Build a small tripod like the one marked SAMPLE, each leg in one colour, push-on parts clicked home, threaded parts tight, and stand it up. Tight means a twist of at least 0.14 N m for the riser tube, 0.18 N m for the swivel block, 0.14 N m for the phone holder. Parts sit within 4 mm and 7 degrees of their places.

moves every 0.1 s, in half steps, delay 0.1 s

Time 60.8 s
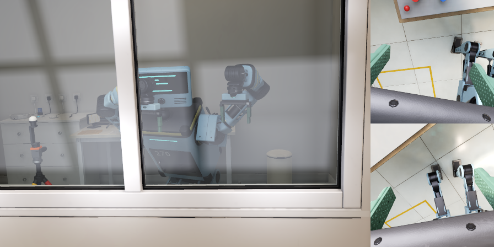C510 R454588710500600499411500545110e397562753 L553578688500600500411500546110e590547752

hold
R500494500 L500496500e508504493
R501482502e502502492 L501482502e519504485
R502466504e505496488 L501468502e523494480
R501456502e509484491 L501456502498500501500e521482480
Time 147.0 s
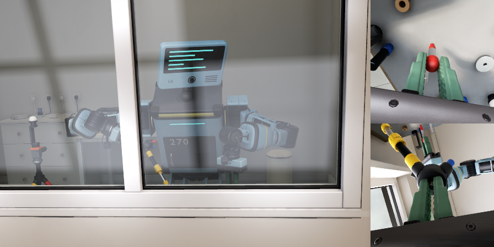C510 R455588640590544491513495599006e368579710 L543636628500600501422500563017e605592668

L517494598500532500500e550494532
L536494594500532500500
L553494592501532502500
L563494589503530501500
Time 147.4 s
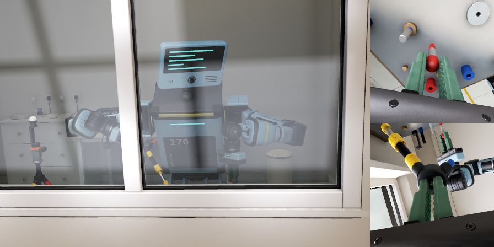C510 R455588640590544491513495599006e368579710 L548635648500600500439501579017e616591674

L566494587502530499500
L562494580500530500500
L540498551500520500500
L515500519
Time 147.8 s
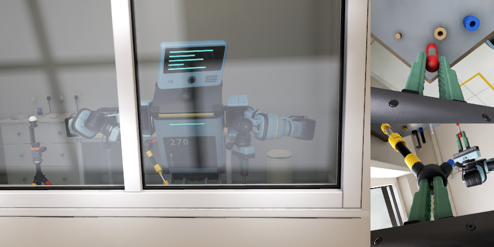C510 R455588640590544491513495599006e368579710 L561633666500600499457501590017e631589689

hold
hold
hold
hold
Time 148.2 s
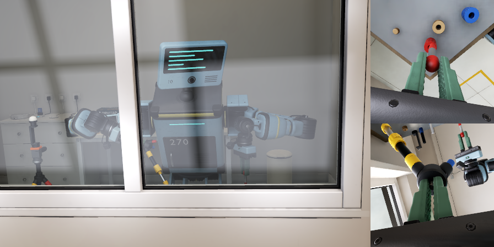C510 R455588640589544491513495599006e368579710 L562633666500600500458500591017e633589692

L500498500
hold
hold
hold
L510510501502500499500
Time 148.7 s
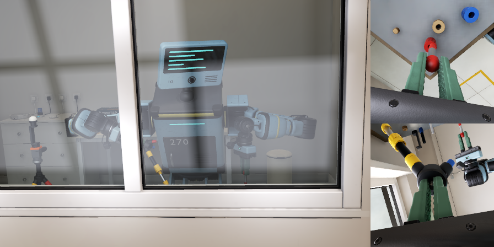C510 R455588640589544491513495599006e368579710 L562633666500600500458500591017e633589692

L517520502
L513520502
L503514501
L500512500
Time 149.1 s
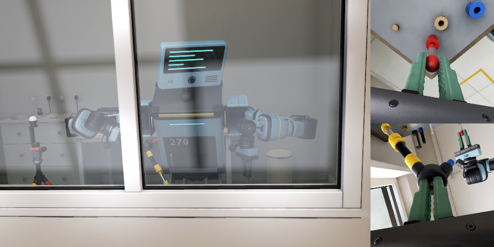C510 R455588640589544491513495599006e368579710 L564636667501600501458500591017e634590694

L500512500
L500508500
hold
hold
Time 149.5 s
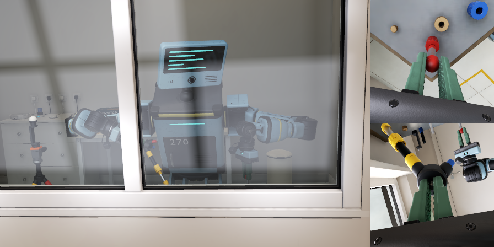C510 R455588640589544491513495599006e368579710 L564638667501600501458500591017e634590694

L500500500
L500502500
L500508500
L500514500
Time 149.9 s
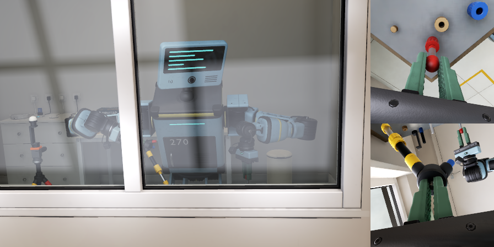C510 R455588640589544491513495599006e368579710 L564639667501600500458500591017e634591694

L500510500
L500510500500500500520
hold
hold
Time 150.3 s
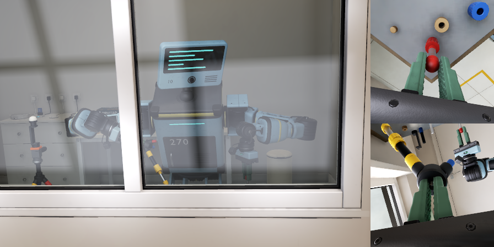C510 R455588641590544491513495599006e368579710 L564640667501600500458500591024e634591694

hold
L501502502
L505514502
L511530503501500502500
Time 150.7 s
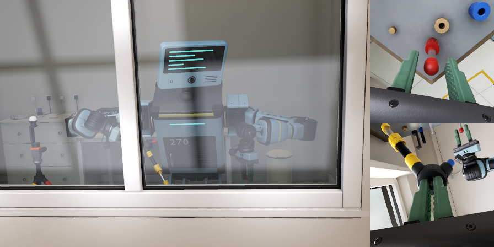C510 R455588640589544491513495599006e368579710 L564641667501600500458500591037e634591695

L509544504
L504550503498500501500
L500552500e499510503
L499548498
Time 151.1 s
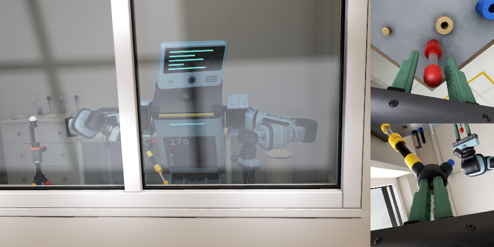C510 R455588640589544491513495599006e368579710 L566649668500600500458500591037e636594697

L499538498
L498530501
L500530504
L502536504
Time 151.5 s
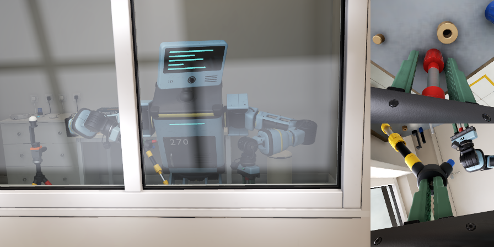C510 R455587641590544491513495599006e368579710 L565656667500600499458501591037e635595697

L504536503
hold
hold
L503536505
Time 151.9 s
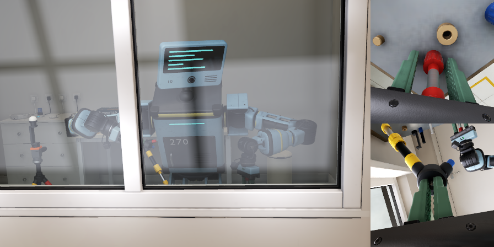C510 R455588641590544491513495599006e368579710 L565656667499600498458502591037e635596698

L503536505505500497462
hold
hold
L506536503504500498500
L506534503
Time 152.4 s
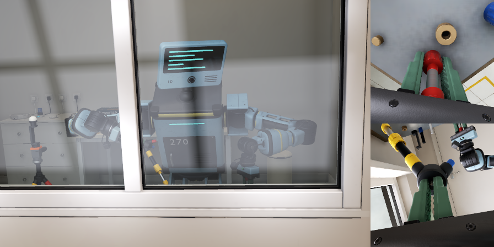C510 R455588641590544491513495599006e368580710 L565656667499600498458501591023e635596698

L505522502
L505504502
L505484502503498496500
L502462499501496497500
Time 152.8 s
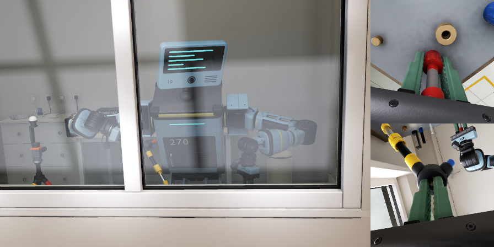C510 R455588640590544491513495599006e368580710 L565656667499600500458500591023e635596698

L498434492500486500500
L498420483500476500500
L499432453500470500500
L500452420502466499500e475486459
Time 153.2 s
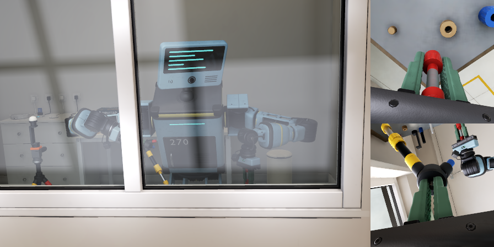C510 R455587640590544491513495599006e368579710 L565644665500600500449500586023e635592696

L499462402502464499500e466488450
L498466396500464500500
L498468396497464499500
L500468395497464499500
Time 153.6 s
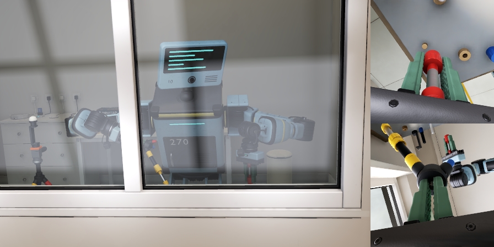C510 R455588640589544491513495599006e368579710 L565635646500600501429499570023e628590686

L500466395497464499500
L500468395498466501500
L498474396497466499500e444480451
L498482396497464499500
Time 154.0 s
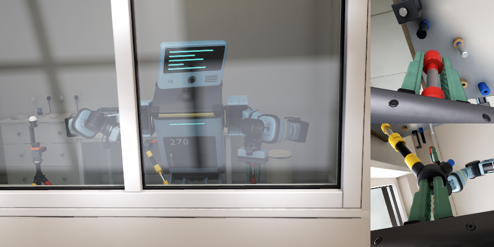C510 R455588640589544491513495599006e368579710 L564628624500600501413499549023e618588676

L498498396497464499500
L499516398499466498500
L500532404499468498500
L499540411497468499500
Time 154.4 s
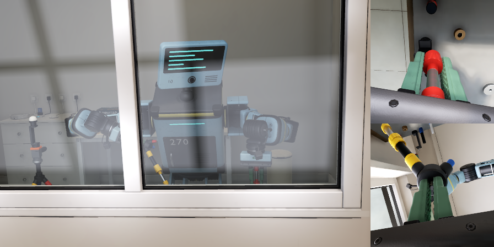C510 R455588640589544491513495599006e368579710 L564627602500600501403499525023e603586666

L500532438497478499500
hold
L502502495497498499500
hold
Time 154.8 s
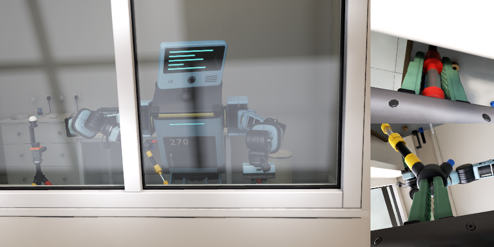C510 R455588640589544491513495599006e368579710 L564633589500600501400500509023e590586660

L500502500
L499510503498500501500
L499522507496500500500
L501528506496500500500
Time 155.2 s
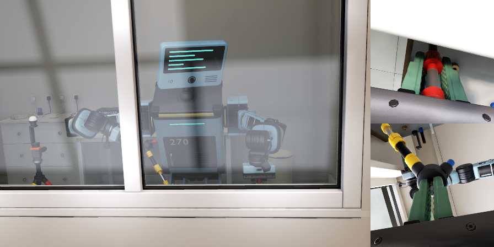C510 R455588640590544491513495599006e368579710 L564634589500600500400500509023e591587661

L501524502
L500512500
L500506500
hold
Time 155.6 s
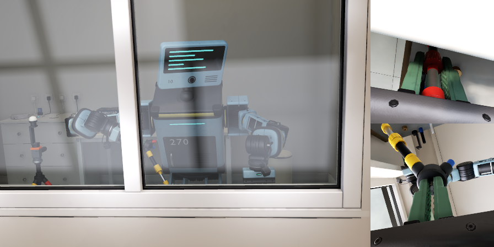C510 R455588640589544491513495599006e368579710 L564638590500600498400500509023e593589662

hold
L500512500
L499522498
L499528498e497506499
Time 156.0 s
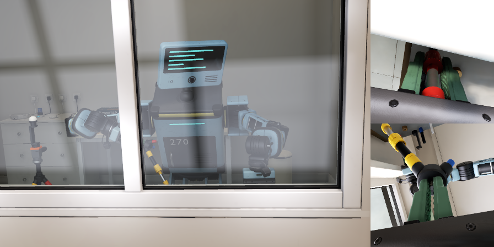C510 R455588640589544491513495599006e368579710 L564639590500600498400500509023e593590662

L502532499
L503534501
hold
hold
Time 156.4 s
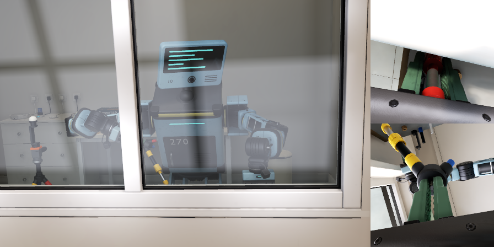C510 R455587641590544490513495599006e368579710 L564641590500600497400500509023e593590662

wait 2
L502530499
L502516499
L503500501
L499482503501500502500
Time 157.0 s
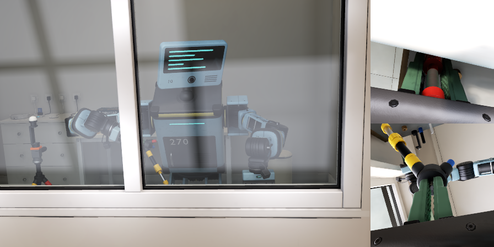C510 R455588641590544491513495599006e368579710 L564641590500600497400500509023e593590662

R500498500 L490464508503498505500
L468454517508492514500
L450454525513488523500
L441458530515486528500
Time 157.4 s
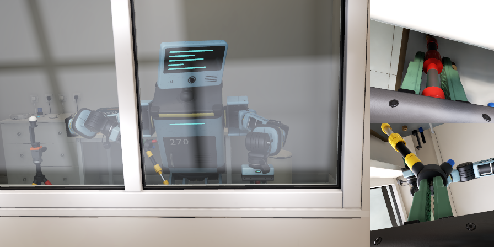C510 R455587640589544491513495599006e368579710 L561635592495600500400495506023e593588661

L438460532515486531500
L439460534515484531500e505502502
L439458534515484531500e508500502
L438458532515486531500
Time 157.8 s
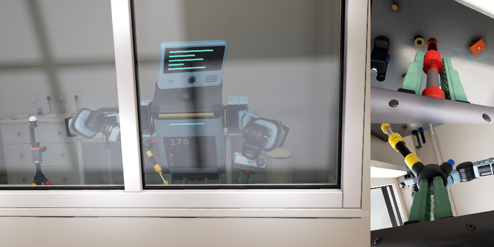C510 R455587640589544491513495599006e368579710 L548625598473596509404474494023e593588662

L438460532517486532500
L439460531517484532500
L438456529516484530500
L438456532516486530500
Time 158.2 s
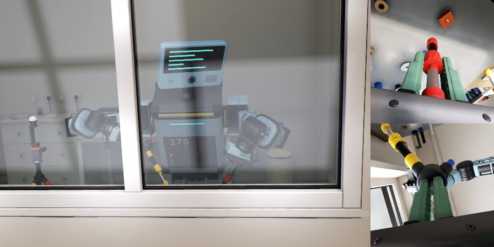C510 R455588640589544491513495599006e368579710 L534616605451586515414454479023e594590662

L438456532519488531500
L439456531521490530500e496514500
L439456531523492529500e493512499
L440454533524492528500
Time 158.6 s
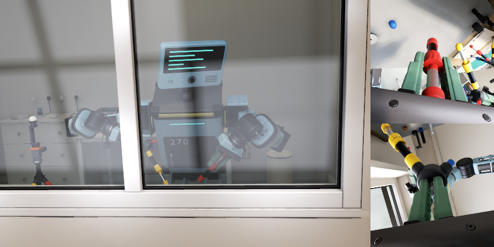C510 R455588640589544491513495599006e368579710 L521606611432571521428441463023e594593662

L440454533524492528500
L442454532523492529500
L441454530523492529500
L441454530524492528500
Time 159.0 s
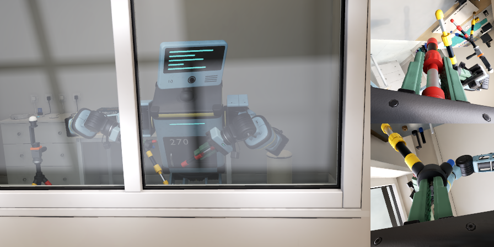C510 R455588640589544491513495599006e368579710 L509596618418551527443436449023e591598663

L441452530524494528500
L442452532524492530500
L447456529522492527500e491526505
L468472517514496517500
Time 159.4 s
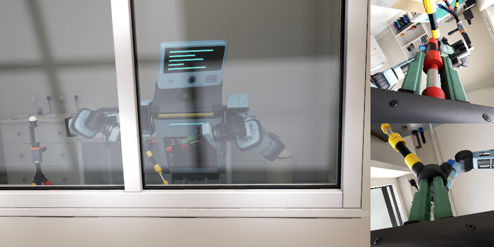C510 R455588640589544491513495599006e368579710 L496586624408528529460436434023e588604663

hold
hold
hold
hold
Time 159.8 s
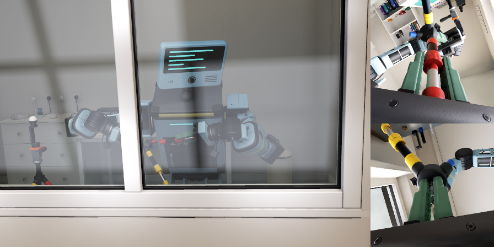C510 R455588640589544491513495599006e368579710 L492583627406519529466438430023e587606663

hold
hold
L498502501
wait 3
L491494512499496498500
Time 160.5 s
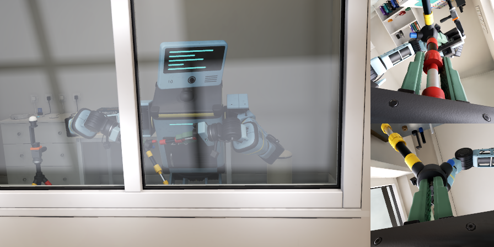C510 R455588640589544491513495599006e368579710 L492583627406519529466438430023e587606663

L481488524496492497500
L477492524
L478500514500498500500
L481504506
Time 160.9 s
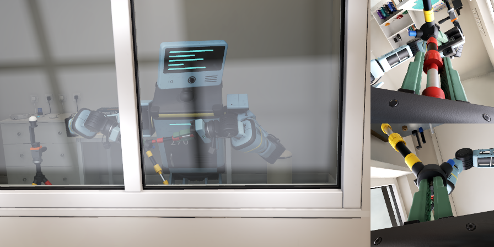C510 R455587640590544491513495599006e368579710 L489581630405521525468437430023e588606664

L484504504
L490502503
hold
hold
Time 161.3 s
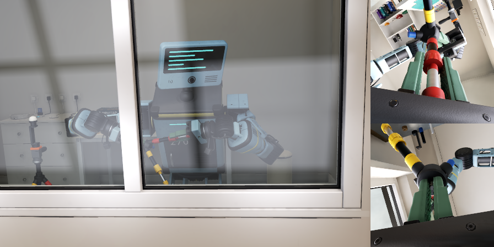C510 R455588640590544491513495599006e368579710 L485582631405521525468437429023e586606663

hold
hold
L502498499
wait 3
L492500502
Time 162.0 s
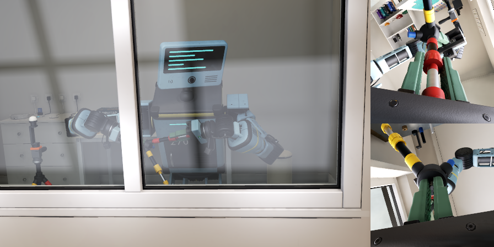C510 R455587640590544491513495599006e368579710 L485582631405521525468437429023e586606663

L486502503
R506500499501500497500 L482504505
R514498497 L482504505
R523496496498500496500 L477504508
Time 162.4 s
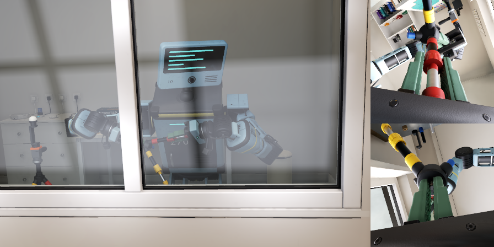C510 R455588640590543490513494599006e368580710 L483582631405521525468437429023e585606663

R529494495498500496500 L472504511
R529494498500500496500 L471506514
R527494499
R519496501499500498500 L482504512
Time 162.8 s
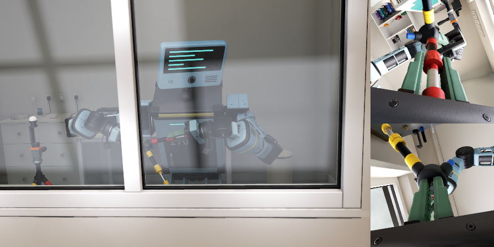C510 R455588640590543490514494599006e369580710 L483582631405521524468437429023e585606663

R511498503 L489502508
R504500503500500500500 L496502505
R497502504 L501500502
R496500502 L503500501
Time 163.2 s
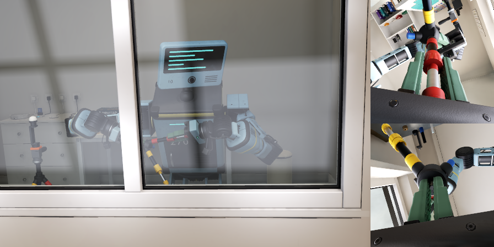C510 R455587640589544490514494599006e368580710 L483582632405521525468437429023e585606663

L504498500
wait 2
R497500499 L501500497
R500500500 L498500496500500500513
hold
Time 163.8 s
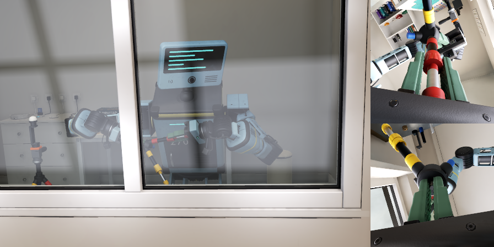C510 R455588640590543490514494599006e368580710 L483582632405521525468437429023e585607663

hold
hold
L506500499
L535494490
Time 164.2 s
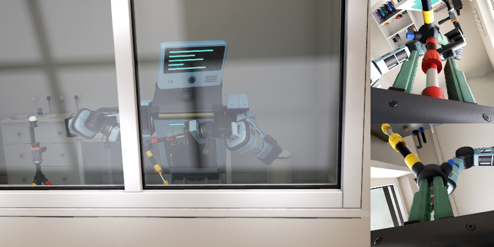C510 R455588640589543490514494599006e368580711 L483582631405521525468437429036e585607663

L569486480
L587484475
L587484475e545484512
L585482476
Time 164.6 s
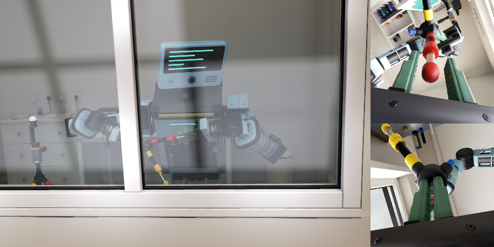C510 R455588641589544490514494599006e368580710 L496580628405521525468437429036e591606665

R499500498504502500500 L579488477500500496497
R500500500534516495500 L547520490496500484500
R500498500565532494500e497480506 L513552502492500473500
R498498501580540492500 L495568507491500464500
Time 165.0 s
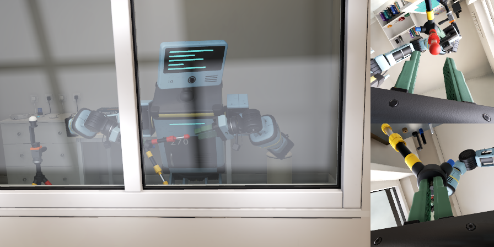C510 R455588640589544491518484597006e368579710 L511579624406525524465438430033e598602666

R500498500582540491500 L496570509490500462500
R500500500582540491500 L498572508490500465500
R500500500583540493500 L498570508490500465500
R500500500583540493500e500474504 L497568506491500464500e500494500
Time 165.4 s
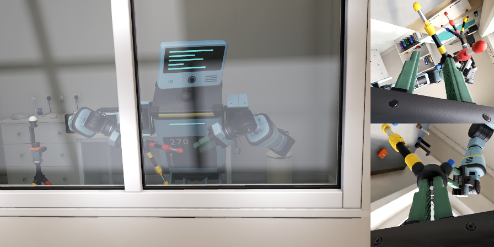C510 R455588640590543490540432562006e368575711 L510594626417551522449445434033e599600666

R500498500582540491500 L498568508490500462500e497484495
R500498500582542491500 L499568507489500463500
R500500500583542493500 L499566507490500465500
R500500500583540493500 L499566507490500465500
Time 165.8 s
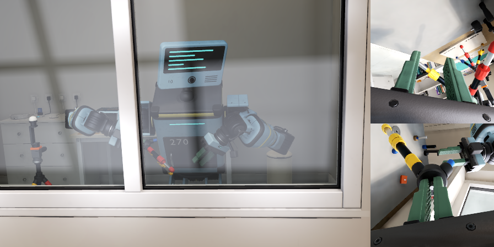C510 R455588640590543490543410498006e368570712 L510609627434573518435456438033e599597665

R498498501577538494500 L499566507491498464500
R485498510550526509500 L501564506490498465500
R472496520521510525500 L501562506490500465500
R465496524504500532500e501456518 L501562506489500463500
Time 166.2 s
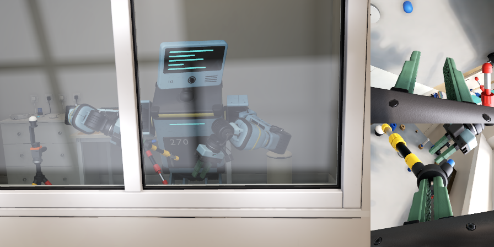C510 R454588641588547490534425444006e368566713 L509624629455589512426470440033e595596663

R464498522502500533500e501460518 L501564506490500462500
R462496523502500533500e501474513 L501564506490500465500
R462496523503500535500e500484509 L501562506490500465500
R462494523504500532500e500492504 L501564506492498468500
